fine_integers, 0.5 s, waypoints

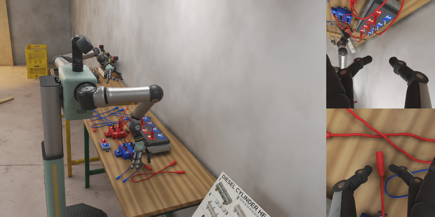R 413 -280 44, 22 -40 -89, -89 -46 -2, 34, tips 0 -26 145, 23 101 131, 0 25 147, -23 102 130. L 432 426 377, 42 -73 -54, 87 50 0, 34, tips 0 27 145, 23 -103 129, 0 -25 147, -23 -103 129. Base. Camera -189 -1624 1026, 42 82 -38, 90 -42 9
41273,-28030,4429,24297,-14863,5982,3360,0,-2648,14482,2303,10097,13070,0,2483,14668,-2303,10156,13018,43189,42637,37723,11047,19063,-6034,3409,0,2687,14511,2303,-10262,12921,0,-2492,14656,-2303,-10254,12929,0,0,0

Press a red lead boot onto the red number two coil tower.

41054,-28136,2556,25348,-15023,4567,3401,0,-2639,14495,2303,10345,12828,0,2519,14676,-2303,10245,12918,43137,42441,37836,11063,19069,-6013,3400,0,2725,14497,2303,-10255,12928,0,-2481,14662,-2303,-10285,12913,-2,7,1
